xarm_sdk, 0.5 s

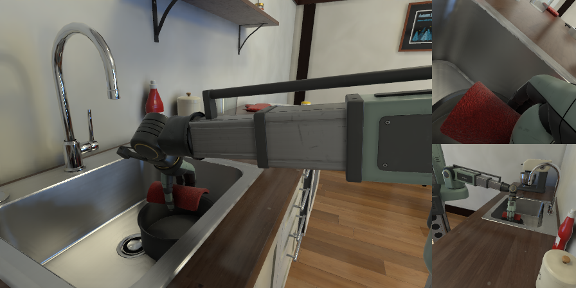R 417 -500 851, 0 0 -100, -56 -83 0, 43, tips 15 17 124, 21 74 125, 4 77 125, -12 70 121. Camera 485 56 1178, -29 -91 -30, -96 30 1
arm.set_servo_cartesian([417.1, -500.3, 851.0, 179.8, 0.1, -34.0])
arm.set_gripper_position(382)
arm.move_thumb(15.2, 17.3, 123.8)
arm.move_index(20.6, 73.8, 125.0)
arm.move_middle(4.2, 77.0, 124.7)
arm.move_ring(-12.1, 70.3, 121.4)

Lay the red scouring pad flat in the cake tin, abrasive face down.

arm.set_servo_cartesian([421.6, -497.4, 790.6, 179.8, 0.1, -34.0])
arm.set_gripper_position(375)
arm.move_thumb(15.3, 17.7, 123.8)
arm.move_index(20.7, 74.1, 124.7)
arm.move_middle(4.2, 76.9, 124.6)
arm.move_ring(-12.1, 70.8, 121.4)
